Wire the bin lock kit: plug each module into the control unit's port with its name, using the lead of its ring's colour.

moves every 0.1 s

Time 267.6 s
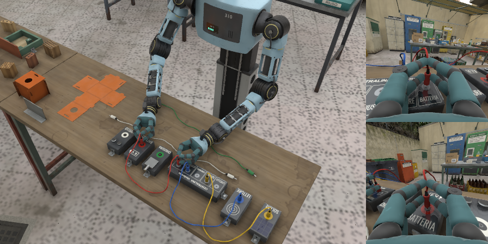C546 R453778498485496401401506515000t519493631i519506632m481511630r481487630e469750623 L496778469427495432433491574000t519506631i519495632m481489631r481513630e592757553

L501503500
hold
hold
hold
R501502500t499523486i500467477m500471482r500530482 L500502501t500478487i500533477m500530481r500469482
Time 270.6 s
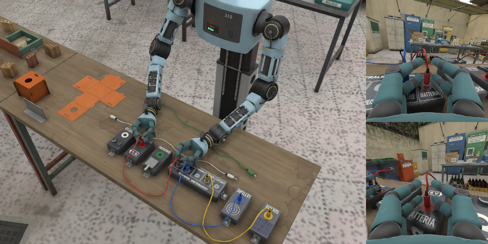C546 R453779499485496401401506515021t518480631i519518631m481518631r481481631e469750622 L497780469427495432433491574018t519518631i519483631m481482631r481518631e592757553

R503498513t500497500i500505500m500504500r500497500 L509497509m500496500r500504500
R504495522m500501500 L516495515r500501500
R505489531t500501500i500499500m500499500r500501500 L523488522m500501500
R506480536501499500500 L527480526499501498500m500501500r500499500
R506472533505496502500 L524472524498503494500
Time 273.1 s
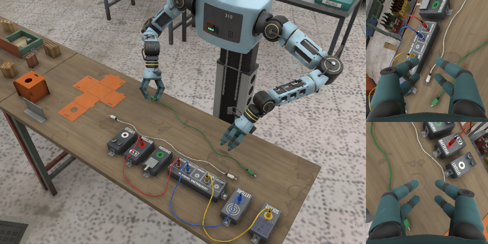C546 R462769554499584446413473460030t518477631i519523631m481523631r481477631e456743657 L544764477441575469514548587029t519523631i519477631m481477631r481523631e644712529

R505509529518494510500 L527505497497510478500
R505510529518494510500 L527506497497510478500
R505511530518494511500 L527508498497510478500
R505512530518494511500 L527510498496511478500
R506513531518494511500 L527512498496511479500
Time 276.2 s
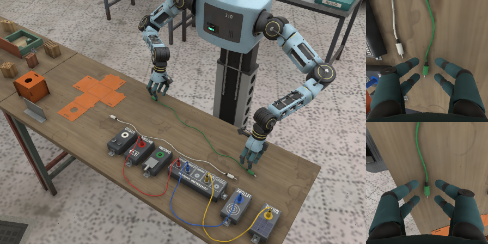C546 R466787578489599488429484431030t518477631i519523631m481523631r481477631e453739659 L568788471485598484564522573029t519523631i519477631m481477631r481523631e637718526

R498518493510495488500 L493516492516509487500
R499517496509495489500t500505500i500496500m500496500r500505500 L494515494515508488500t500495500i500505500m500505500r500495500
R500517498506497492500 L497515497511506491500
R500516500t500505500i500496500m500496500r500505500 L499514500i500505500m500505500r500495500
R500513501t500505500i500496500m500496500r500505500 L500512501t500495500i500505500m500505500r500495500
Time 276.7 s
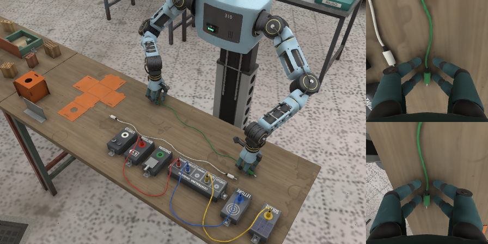C546 R465795576502600498432500427021t518482631i519520631m481520631r481481631e454742653 L566795469498600502572500569020t519518631i519482631m481482631r481519631e622726521

R500509502t500505500i500496500m500496500r500505500 L501508501t500495500i500505500m500505500r500495500
R500505501t500505500i500496500m500496500r500505500 L500505501i500505500m500505500r500495500
Rt500505500i500496500m500496500 Lt500495500i500505500m500505500r500495500
Rt500505500i500496500m500496500r500504500 Lt500495500i500505500m500505500r500495500
Rt500505500i500496500m500496500r500504500 L499505500i500505500m500505500r500495500
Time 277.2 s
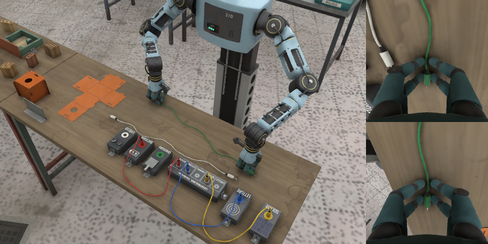C546 R466795577501600498431500427008t518489631i519514631m481515631r481485631e454742653 L566795469498600501572500569005t519510631i519489631m481487631r481515631e621726520

R499505500t500505500i500496500m500496500 Lt500495500i500505500m500501500r500499500
Rt500505500i500496500m500496500r500504500 Lt500495500i500505500m500499500r500500499
Rt500504500i500496500m500501500r500499500 Li500506500r500500499
Rt500504500i500498500m500501500 Lt499495500i500506499
Rt500505500i500501500 Lt499494499i500507499r500501500
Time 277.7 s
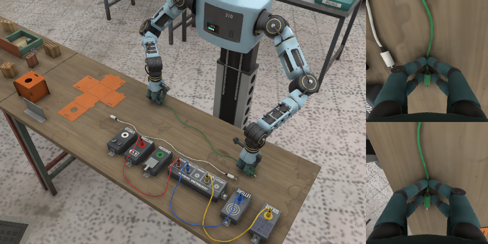C546 R466795577501600498432499427000t518495631i519511631m481514631r481486630e454742653 L566795469498600502572501569000t519507632i519492632m481487631r481515631e621726520

Rt500504500i500499500 Lt500493499i500503499
Rt500506497i500490496m500491497r500508497 Lt500493497i500511495m500509497r500492498
Rt500511494i500480491m500482493r500517493 Lt500487493i500520490m500517493r500483494
Rt500514491i500475487m500477489r500522490 Lt500483490i500527485m500524488r500477489
Lm500522489
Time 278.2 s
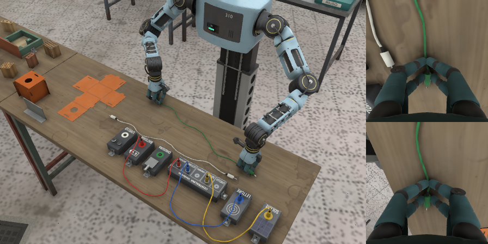C546 R465796577502600498432499427000t518496631i519510631m481512630r481488630e454742653 L566795469497600502572501569000t519505631i519492632m481490630r481514630e621726520

R500504500m500479490 Lr500478490
hold
R500498500i500477488 L500499501
R499488499 L500489501
R498476497499500500500 L500476501499500501500
R496463496497500502500 L501463501497500502500
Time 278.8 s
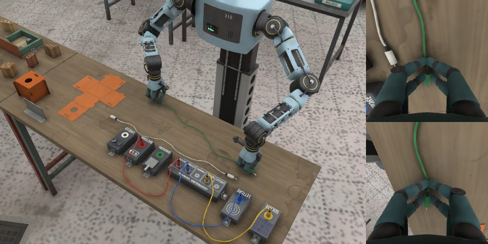C546 R465791575501600498431499427000t518496631i519510631m481512630r481488630e454742653 L566791469497600501572501569000t519505631i519492632m481490630r481513630e622725520

R494455493494500504500 L503454502493500504500
R491449488490500507500 L503450504490500507500
R487448481487500509500 L502449503486500509500
R483449475485500511500 L502450503485500511500
R481455474485500510500 L501455503485500510500
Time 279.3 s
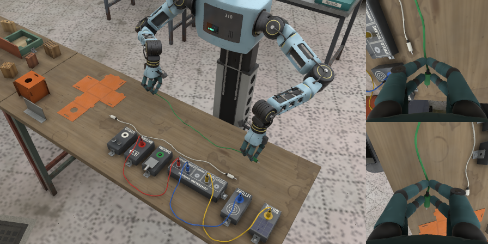C546 R460771568490598482433480429000t518496631i519510631m481512630r481488630e450738650 L567771469486598484571521567000t519505631i519492632m481490630r481513630e634716523

R481461474486500509500 L501461503487500509500
R484470478489499507500 L501470503491500507500
R487477481493500505500 L501477503494500505500
R491485487 L500486502
hold
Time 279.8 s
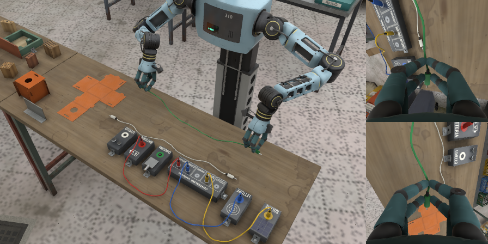C546 R454760559483594470435467432000t518496631i519510631m481512630r481488630e447736645 L567760470479594473569534564000t519505631i519492632m481490630r481513630e643707526

L500497501
hold
hold
hold
hold
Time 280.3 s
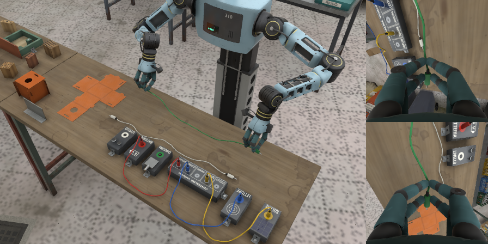C546 R454759559482594470435466432000t518496631i519510631m481512630r481488630e447736644 L567760470479594474569534564000t519505631i519492632m481490630r481513630e643706526

hold
hold
hold
hold
B500502500
B500512500
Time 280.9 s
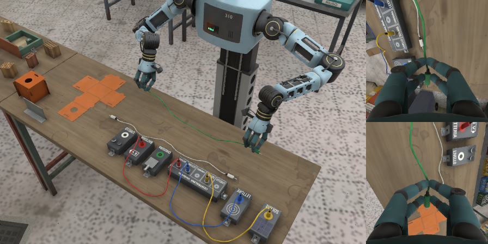C546 R454759559482594470435466432000t518496631i519510631m481512630r481488630e447736644 L567760469479594474569534564000t519505631i519492632m481490630r481513630e643706526

B499526500
B499537500
B499539500
B500532500
B500517500
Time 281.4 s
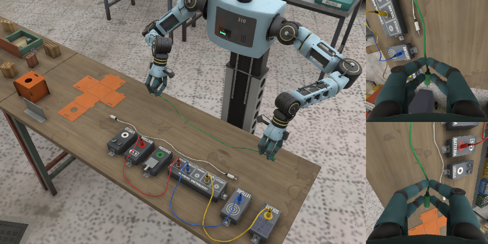C546 R468759549482594471435466432000t518496631i519510631m481512630r481488630e461736635 L582760460478594474569534564000t519505631i519492632m481490630r481513630e656706517

hold
hold
hold
hold
hold
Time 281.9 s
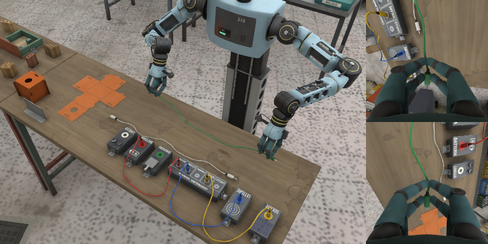C546 R467760550483594470435466432000t518496631i519510631m481512630r481488630e461736635 L580759461479594473569534564000t519505631i519492632m481490630r481513630e657706516

hold
hold
hold
hold
hold
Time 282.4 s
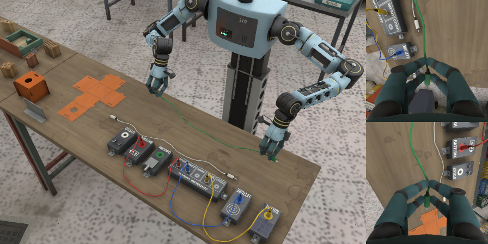C546 R468759549482594470435466432000t518496631i519510631m481512630r481488630e462736635 L581760460479594474569534564000t519505631i519492632m481490630r481513630e657706516

hold
R500490497 L498491499
R497481493 L494481498
R493471485498500500500 L487470495500499502500
R489466478495500499500 L481465492500498504500
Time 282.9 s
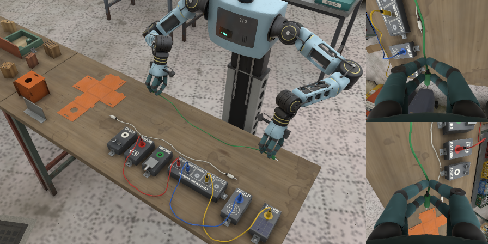C546 R467755547482594470435466432000t518496631i519510631m481512630r481488630e461735631 L579755459478594474569534564000t519505631i519492632m481490630r481513630e655707515

R486462472489501498500 L476462489501496508500
R485461469484501497500 L473462487502495512500
R484463469480502496500 L473463486502493516500
R485466470478502496500 L473465487502491518500
R484467469476503495500 L473467486502490520500
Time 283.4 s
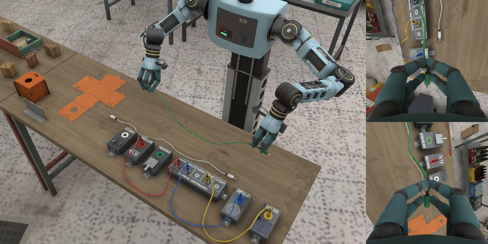C546 R461739534486586452432456441000t518496631i519510631m481512630r481488630e460733624 L568740453465590474557543570000t519505631i519492632m481490630r481513630e648711511

R485469467476504494500 L471468486503490521500
R485471464477505493500 L469471485503490522500
R486474461479506493500 L467474485503490522500
R489478459480506493500 L464478485503490523500
R491482457481507492500 L462481486503490523500
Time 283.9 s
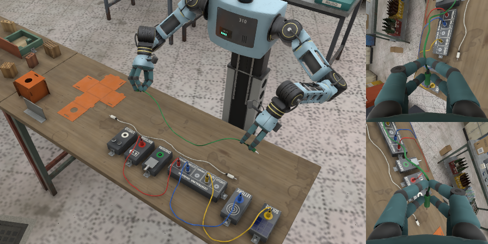C546 R455727517489569428424448461000t518496631i519510631m481512630r481488630e462735619 L555728447443577471531552579000t519505631i519492632m481490630r481513630e640715508

R494486456481507492500 L460485486504490523500
R496490456482507491500 L459488487504489522500
R498494455483507491500 L458493487504489522500
R499497455484507491500 L458497488504489522500
R502501455485507491500 L457500489503490522500
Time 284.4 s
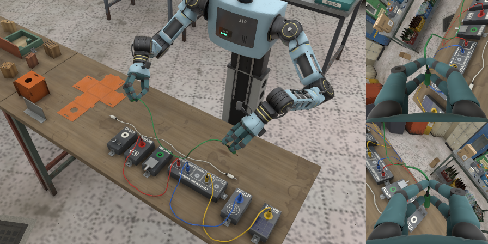C546 R453723498489551415414452482000t518496631i519510631m481512630r481488630e468737608 L537723440426558466501552585000t519505631i519492632m481490630r481513631e630722506

R503504456486506490500 L457503490503490522500
R505507457486506490500 L458506491504489522500
R506509458486506490500 L458509492504489522500
R508511459486506490500 L458511494505489522500
R510513461486505490500 L459513496505489522500
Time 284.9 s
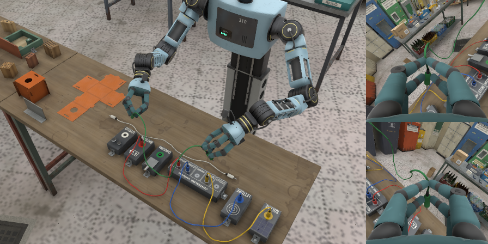C546 R454725479488535407407463498000t518496631i519510631m481512630r481488630e477738598 L519725435417536457474542587000t519505631i519492632m481490630r481513631e617730509

R514516464486505489500 L461516501505488522500
R517519469486505489500 L464519506505488521500
R523523481486504489500 L472523516505488521500
R527525495486504490500 L483525524505489521500t500485492
R528526511486503490500 L498525532505489521500
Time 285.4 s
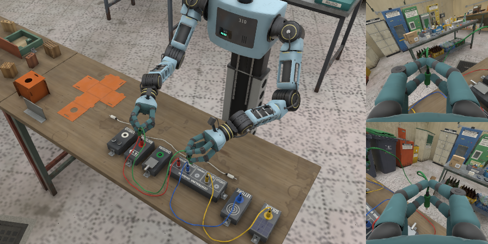C546 R461733467486519403403478509000t518496631i519510631m481512630r481488630e489742593 L505733437417515446449523583000t519504631i519493632m481490630r481513631e605742519

R527523524485502490500 L511523536506489521500
R526522534485502491500 L521522538506489520500
R526524539486501492500 L526524539506489518500
R526531542489501494500 L529530540505491514500
R526538540492500496500 L528537538503493510500
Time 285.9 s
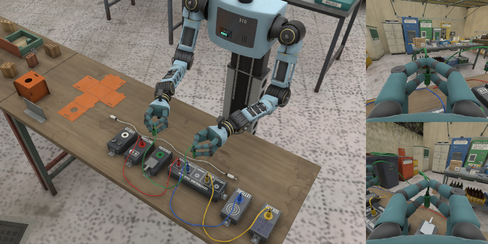C546 R472743479485501401401493515000t518496631i519510631m481512630r481488630e500754607 L513743452425498434434500575000t519504631i519493632m481490630r481513631e605757544

R520548531 L521547529
R513554518498500499500 L512553518
R504554504 L503553505
R497548495 L497547496
R494535492 L495535492
